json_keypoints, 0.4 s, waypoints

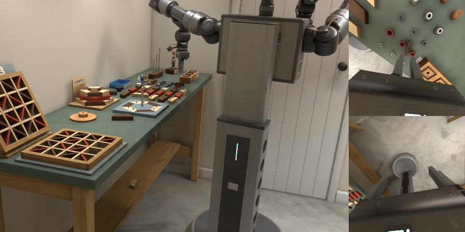R 367 -122 303, 0 0 -100, 0 -100 0, 110. L 372 558 101, -1 0 -100, 75 66 -1, 18. Base. Camera -1613 -396 505, 85 42 -30, 46 -89 5
{"right": {"points": [367.4, -121.8, 422.7, 367.3, -56.7, 302.7, 367.3, -186.7, 302.6]}, "left": {"points": [373.4, 557.9, 220.8, 386.3, 570.2, 100.6, 357.7, 545.3, 101.0]}, "base": [0.0, 0.0, 0.000]}

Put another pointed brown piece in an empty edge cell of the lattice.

{"right": {"points": [366.6, -120.2, 423.1, 366.6, -55.2, 303.2, 366.6, -185.2, 303.1]}, "left": {"points": [372.3, 560.2, 144.1, 386.6, 573.2, 24.2, 357.7, 548.6, 24.1]}}
